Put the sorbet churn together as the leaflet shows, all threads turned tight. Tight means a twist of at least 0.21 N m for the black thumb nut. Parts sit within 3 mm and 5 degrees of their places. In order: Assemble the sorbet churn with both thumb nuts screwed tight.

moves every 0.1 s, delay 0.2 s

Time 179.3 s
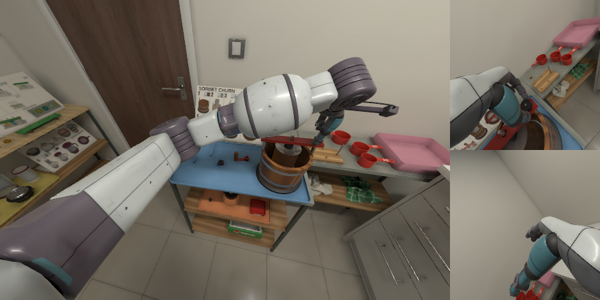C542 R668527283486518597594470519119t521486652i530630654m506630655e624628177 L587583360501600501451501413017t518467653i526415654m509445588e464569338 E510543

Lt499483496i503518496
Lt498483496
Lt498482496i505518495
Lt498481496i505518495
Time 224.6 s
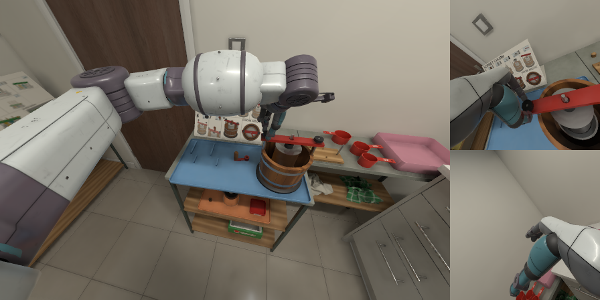C542 R667527283486518597594470519119t521486652i530630654m506630655e625627177 L540583368496600501514501401015t521468653i524420655m509444587e430537342 E510543

Lt498483496i504517495
Lt497482496i504517495
Lt497481496i504518494
Lt498480496i504518494
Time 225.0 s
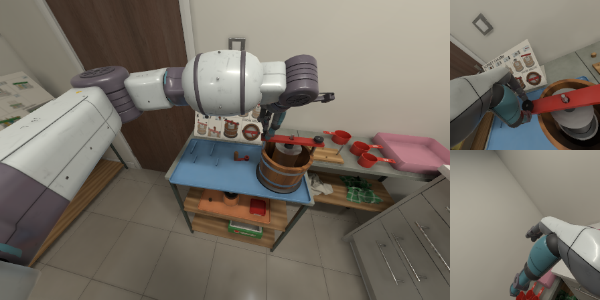C542 R667527283486518597594470519119t521486652i530630654m506630655e625627177 L540583368496600501514502401013t519466653i526421655m509444587e430537342 E510543

Lt499479497i504519495
Lt500479497i502520495
Lt503479497i500520494
Lt505481497i497519494
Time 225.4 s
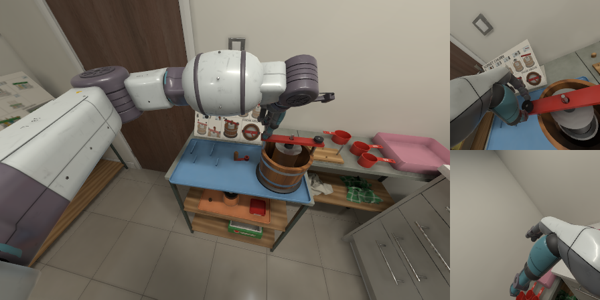C542 R667527283486518597594470519119t521486652i530630654m506630655e625627176 L540583368496600501514502401007t510462653i535424655m509444587e430537342 E510543

Lt496499500i503503499
Lt495503500i504500499
Lt497504500i502498499
Lt503508500i496494500
